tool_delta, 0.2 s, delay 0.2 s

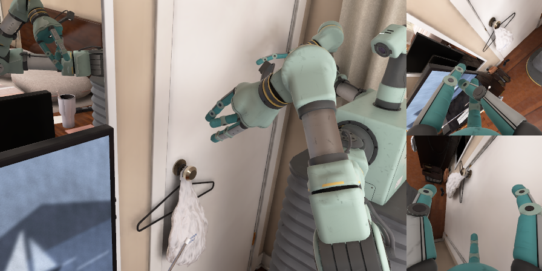R 268 309 1183, -72 67 -17, -40 -20 90, 142, tips 0 -82 147, 71 41 147, -71 41 147. L 63 281 685, -47 67 58, 85 18 49, 37, tips 0 -27 135, 20 -17 157, -23 -13 157. Camera 804, 3 41 91, 100 -8 0

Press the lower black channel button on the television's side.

R500500500500500500500 L500500500500500500470t500519509i491509464m511506464
